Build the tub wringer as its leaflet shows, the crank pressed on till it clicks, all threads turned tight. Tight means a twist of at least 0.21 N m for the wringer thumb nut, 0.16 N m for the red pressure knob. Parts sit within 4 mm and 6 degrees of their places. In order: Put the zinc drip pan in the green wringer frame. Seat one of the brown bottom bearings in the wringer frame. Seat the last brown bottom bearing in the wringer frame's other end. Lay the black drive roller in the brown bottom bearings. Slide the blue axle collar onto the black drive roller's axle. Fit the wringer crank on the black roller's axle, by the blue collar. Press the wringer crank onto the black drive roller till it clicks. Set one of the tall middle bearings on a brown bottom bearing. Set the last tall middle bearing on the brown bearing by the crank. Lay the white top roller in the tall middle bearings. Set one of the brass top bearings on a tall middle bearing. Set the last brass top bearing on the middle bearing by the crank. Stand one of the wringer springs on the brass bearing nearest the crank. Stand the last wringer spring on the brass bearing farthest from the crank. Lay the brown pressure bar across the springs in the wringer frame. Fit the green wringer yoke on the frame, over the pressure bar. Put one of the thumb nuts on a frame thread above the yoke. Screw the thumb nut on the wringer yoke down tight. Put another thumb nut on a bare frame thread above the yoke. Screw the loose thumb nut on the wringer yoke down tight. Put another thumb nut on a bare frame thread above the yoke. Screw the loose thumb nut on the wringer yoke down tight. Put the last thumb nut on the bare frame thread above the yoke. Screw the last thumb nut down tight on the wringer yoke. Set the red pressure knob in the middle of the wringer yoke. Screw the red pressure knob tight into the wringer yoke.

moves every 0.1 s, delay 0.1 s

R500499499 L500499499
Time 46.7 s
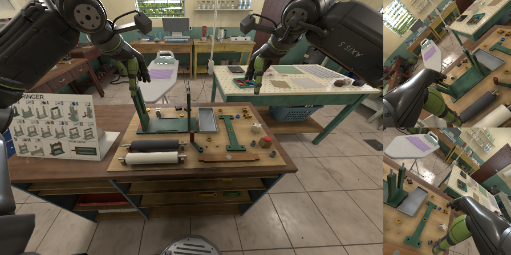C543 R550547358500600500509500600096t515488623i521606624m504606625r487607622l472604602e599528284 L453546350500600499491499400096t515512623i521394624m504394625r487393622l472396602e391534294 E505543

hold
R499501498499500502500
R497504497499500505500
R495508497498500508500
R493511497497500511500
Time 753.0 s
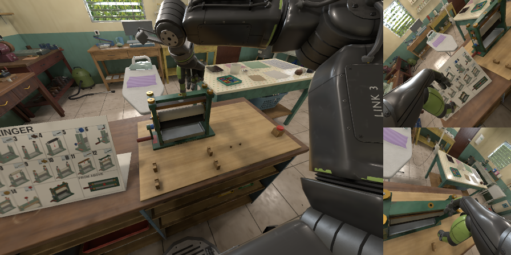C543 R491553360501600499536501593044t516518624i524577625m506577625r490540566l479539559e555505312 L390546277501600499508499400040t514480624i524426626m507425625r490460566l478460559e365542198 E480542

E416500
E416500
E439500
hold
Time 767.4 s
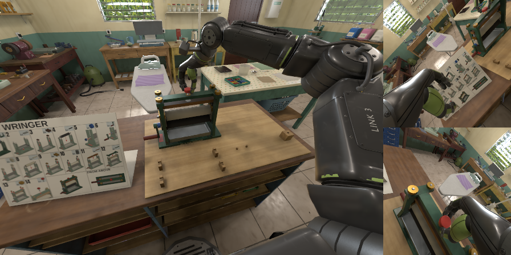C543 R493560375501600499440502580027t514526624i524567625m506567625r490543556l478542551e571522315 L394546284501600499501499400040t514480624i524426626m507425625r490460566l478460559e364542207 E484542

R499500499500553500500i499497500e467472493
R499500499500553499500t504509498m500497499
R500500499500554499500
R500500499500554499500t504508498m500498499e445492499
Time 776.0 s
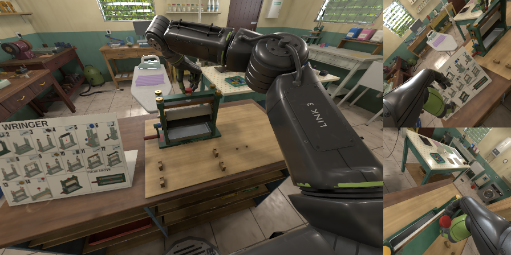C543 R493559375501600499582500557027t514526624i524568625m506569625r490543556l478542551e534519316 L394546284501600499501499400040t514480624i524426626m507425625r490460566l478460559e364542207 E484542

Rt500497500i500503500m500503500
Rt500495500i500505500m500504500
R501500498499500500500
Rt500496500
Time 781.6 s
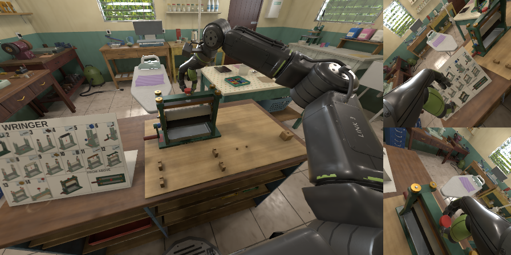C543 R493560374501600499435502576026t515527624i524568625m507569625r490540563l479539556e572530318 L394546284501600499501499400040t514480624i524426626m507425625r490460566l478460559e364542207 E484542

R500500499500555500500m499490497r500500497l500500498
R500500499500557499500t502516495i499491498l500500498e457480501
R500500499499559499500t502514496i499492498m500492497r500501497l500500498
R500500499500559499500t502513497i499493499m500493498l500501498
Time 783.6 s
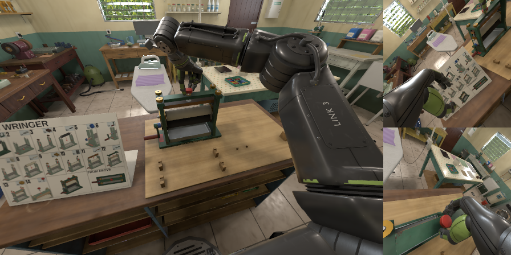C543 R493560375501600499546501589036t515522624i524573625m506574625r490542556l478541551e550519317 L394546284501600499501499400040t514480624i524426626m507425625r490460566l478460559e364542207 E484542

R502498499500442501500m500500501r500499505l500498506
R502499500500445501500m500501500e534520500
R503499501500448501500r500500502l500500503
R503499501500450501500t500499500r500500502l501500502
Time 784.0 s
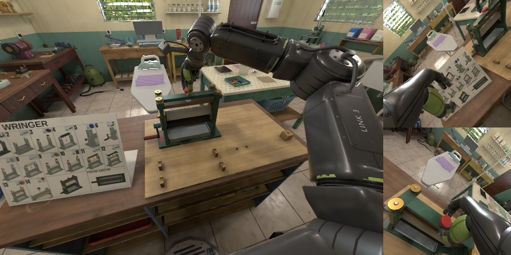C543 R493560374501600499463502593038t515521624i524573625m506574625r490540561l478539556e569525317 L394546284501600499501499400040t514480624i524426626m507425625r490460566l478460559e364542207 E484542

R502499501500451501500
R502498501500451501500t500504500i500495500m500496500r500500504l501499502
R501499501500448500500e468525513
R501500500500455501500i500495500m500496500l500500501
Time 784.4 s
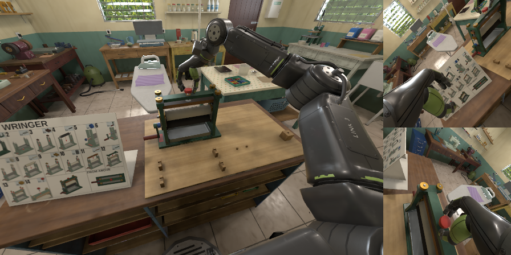C543 R493559375501600499410502544037t515521624i524572625m506573625r490540564l479539558e569534320 L394546284501600499501499400040t514480624i524426626m507425625r490460566l478460559e364542207 E484542

R501502499500474501500t500503500i500497500m500496500
R502499499501500500500m500499500
R502499498500527499500t501514497i499493498m500495498r500500498l500500498
R503499498500544499500t501520494i498491497m500493497r500500497
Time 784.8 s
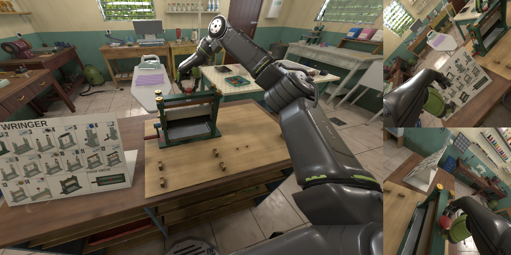C543 R494559375500600499400501507029t515524624i524568625m506568625r490540566l479539560e561538322 L394546284501600499501499400040t514480624i524426626m507425625r490460566l478460559e364542206 E484542

R502499498500550500500t502517495l501500497
R500499498500552501500t503518495i498488497m499490497r500500497
R500499498500552500500t504518495i498487497r500500497l501501497e501480495
R500499498500553500500t504518495i498488497
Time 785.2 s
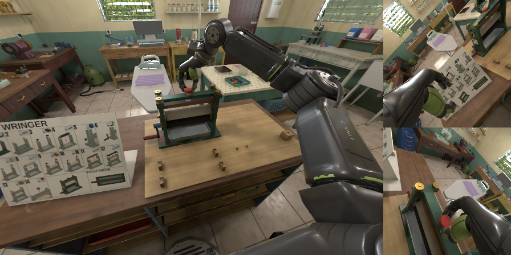C543 R493560375501600499428502570026t514527623i524568625m506568624r490540563l479539557e571535319 L394546284501600499501499400040t514480624i524426626m507425625r490460566l478460559e364542207 E484542

R500499498500555499500t504516495i498489497m500491497r500500497l500500498
R499500498500557499500t504515497i499490498m500492498l500500498e462480502
R499500499500558499500t504514497m501493498r499500497l500500498e452477500
R499500499500559499500t504513497i499491498l500501498
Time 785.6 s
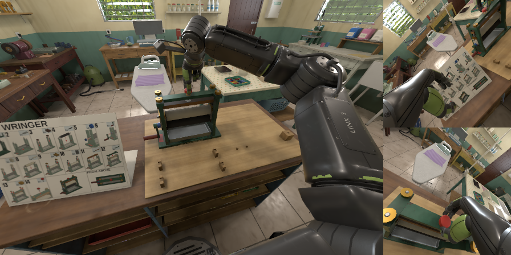C543 R493560375500600498501502600025t514527624i524567625m505567624r491540560l479540554e562527319 L394546284501600499501499400040t514480624i524426626m507425625r490460566l478460559e364542207 E484542

R499501499500558499500t504512497i499493498m500495498r500501498e439490497
R499501499500555499500t503509498i499494499m500496499l500501499e437494494
R499500499500546499500t502506499i499497499m500498499e443497491
R500500499500526499500t501501500i500499500m500499500r500499500
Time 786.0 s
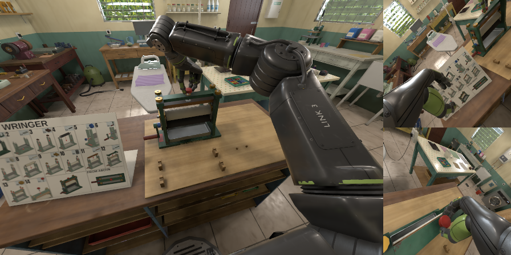C543 R493560375500600499575501566026t514526624i524567625m506568625r490541557l479541552e539521318 L394546284501600499501499400040t514480624i524426626m507425625r490460566l478460559e364542207 E484542

Rt500498500i500501500m500501500r499499501l500499501
R501500499499501500500t501496500i500503500m500502500
Rt501494500i500506500m500505500r500500501
Rm500505500r500500503l500500502
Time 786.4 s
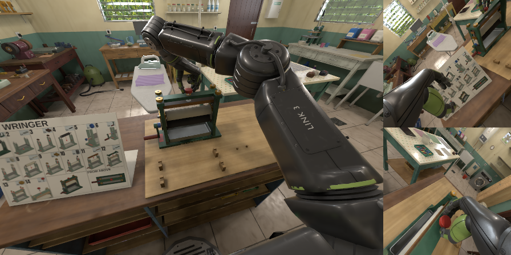C543 R493560375500600499589500547030t514524624i524569626m506570625r490540558l478540552e531521316 L394546284501600499501499400040t514480624i524426626m507425625r490460566l478460559e364542207 E484542

R501499498r500500504l501499505
Rm500501500r500499503
R502498499500494500500i499500500m500499500r500500502l501500504
R502499499500476500500r500500502l500500502
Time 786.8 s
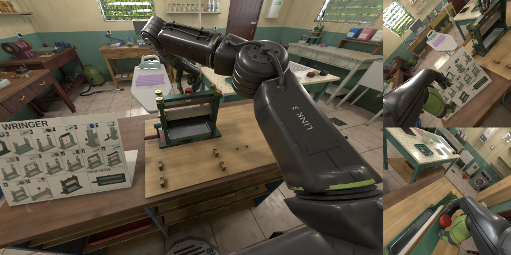C543 R493560375501600499589500547040t514520624i524574626m506575625r490540562l479539557e531521316 L394546284501600499501499400040t514480624i524426626m507425625r490460566l478460559e364542207 E484542

R503499499500459500500r500500502l500500502
R504498498500449501500r500500502e555495502
R503498498500444501500r500500502e556500500
R502498498500442501500
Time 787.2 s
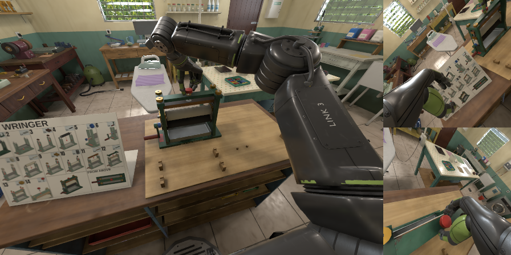C543 R493560375501600499553500585039t514519624i523574626m506574625r490540564l479539559e548519317 L394546284501600499501499400040t514480624i524426626m507425625r490460566l478460559e364542207 E484542

R501499499500442501500r500501501
R501499500500443501500e538520500
R502499500500447501500
R502499500500449501500
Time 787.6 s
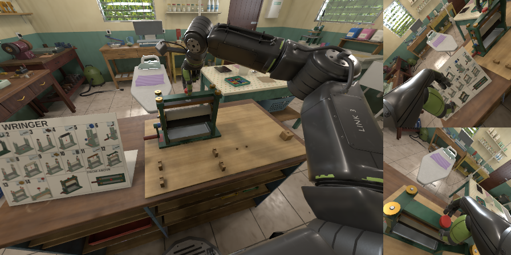C543 R493560374502600499471501596039t514519624i523574626m506574625r490540566l479539559e567525317 L394546284501600499501499400040t514480624i524426626m507425625r490460566l478460559e364542207 E484542

R502499501500450501500
R502499501500451501500t501505500i500494499m500496500
R501499501500450501500e475522513
R501500500500451500500i500495500m500496500
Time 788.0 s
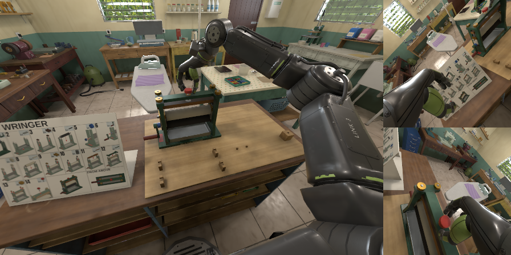C543 R493560375501600499414501550037t515520624i523573625m506573625r490540566l479539559e570534319 L394546284501600499501499400040t514480624i524426626m507425625r490460566l478460559e364542207 E484542

R501501499500466500500t500504500i500497500m500496500
Rt500502500i500499500m500499500
R502499498500514500500t501515496i499494498m500494498r500500498l500500498
R503499498500537500500t502526492i499489497m500490496r500500497l501500497
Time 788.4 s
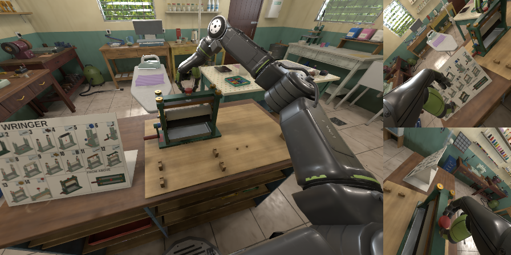C543 R494560375501600499400501504029t515524624i524568625m506568625r490540566l479539559e560538322 L394546284501600499501499400040t514480624i524426626m507425625r490460566l478460559e364542206 E484542

R502499498500549500500
R501499498500551500500i499488497m500488496r500500497l501501497
R500499498500552500500t504519494i498489497m499489496r500500497
R500499498500553500500t504516496i498490498m499491498l500500498
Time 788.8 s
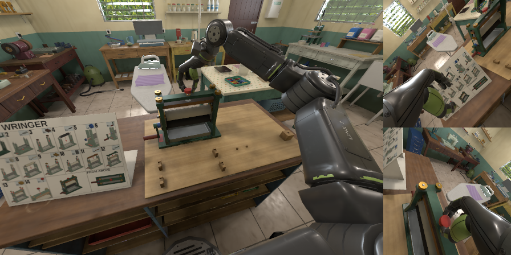C543 R493560375501600499422502562025t514528624i524568625m506568625r490540562l479539556e570536320 L394546284501600499501499400040t514480624i524426626m507425625r490460566l478460559e364542206 E484542

R499499498500554500500t504514496i498492498m500492497r500500497l500500498
R499500499500556499500t504512497m500492498l500500498
R499500499500558499500t503511498i499494499m500494498r500501497l500501498e457478501
R499500499500559499500t503510498l500501498
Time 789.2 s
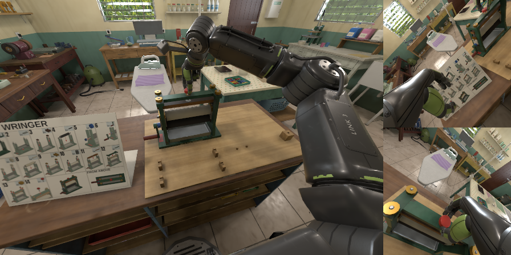C543 R493560375500600498490502599026t514527624i523568625m506568625r490540559l479540553e564529319 L394546284501600499501499400040t514480624i524426626m507425625r490460566l478460559e364542207 E484542

R499500499500559499500e442487499
R499501499500557499500t503510498r500501499l500501499e439489494
R500501499500553499500t503508498i500495499m500495499e438494492
R500500499500536499500m500496499r499501499
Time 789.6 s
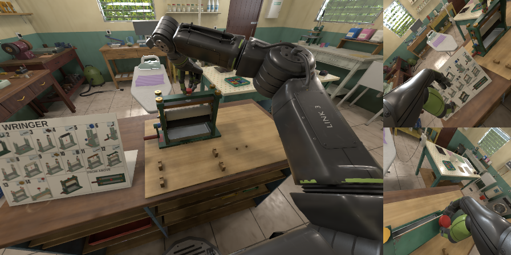C543 R493560375500600499569501572026t514526624i523568625m506568625r490541557l478541551e542522319 L394546284501600499501499400040t514480624i524426626m507425625r490460566l478460559e364542207 E484542

R500500499500516499500r499501499
hold
Rm500495498
Ri499495499
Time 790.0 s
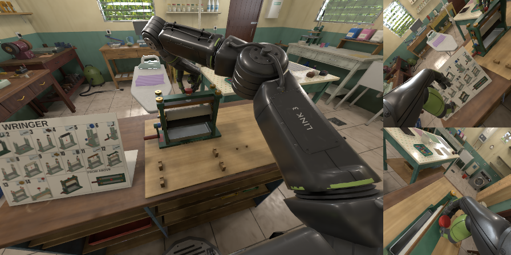C543 R493560375501600500589500546027t514526624i524568625m506568625r490542556l478542551e531522317 L394546284501600499501499400040t514480624i524426626m507425625r490460566l478460559e364542207 E484542

Rt501504499i499498499m500498499
Rt500499500i500501500m500501500
Rt500497500i500503500m500503500
Rt500495500i500504500m500504500
Ri500504500m500504500
